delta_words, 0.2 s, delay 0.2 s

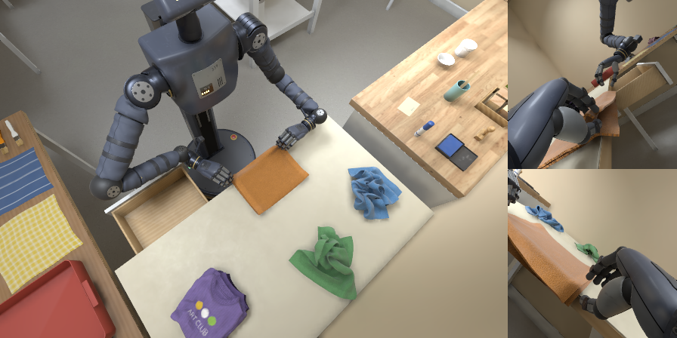R -98 1004 373, 59 75 -30, 67 -66 -34, 26, tips 15 26 124, 21 67 125, 4 67 125, -12 68 121, -27 70 110. L 145 1007 548, -57 70 -43, 56 72 42, 11, tips 15 -38 123, 21 -64 125, 3 -65 125, -13 -61 121, -28 -63 109. Base. Camera 1839, 2 92 38, 100 -2 0

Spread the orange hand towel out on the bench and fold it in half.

R left 14 up 18 tipaway 2 ccw 4 tipleft 4 open 1t500500500i500500499m500501500r499499500l500500500 L right 14 down 2 away 18 tipaway 0 open 3t500503500i500499500m500501500r500501500l500501500 B500500500
